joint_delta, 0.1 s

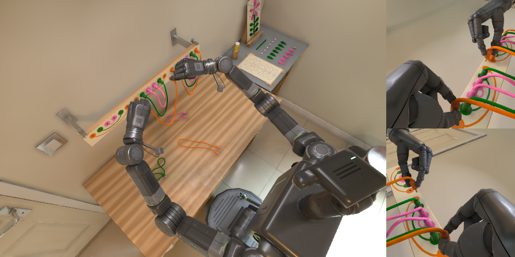R joints 72 30 -32 73 105 -46 -68, 660 -126 488, 71 52 -47, -1 67 74, 3, tips 15 33 125, 16 56 126, 6 45 63, -10 42 56, -22 41 51. L joints 67 13 -17 76 79 -51 -61, 662 50 487, 73 -51 -45, 1 67 -74, 2, tips 13 -35 124, 16 -58 126, 6 -45 64, -10 -43 56, -22 -41 51. Torso joints 333. Base. Camera 212 253 1100, 32 -35 -88, -77 -64 -2

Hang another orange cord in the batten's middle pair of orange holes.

R491483511471509495456497t502515496i503486494m500500500r500500500l500500500 L485492502490497525466498t502489497i502510497m500500500r500500499l501501500 B500500500
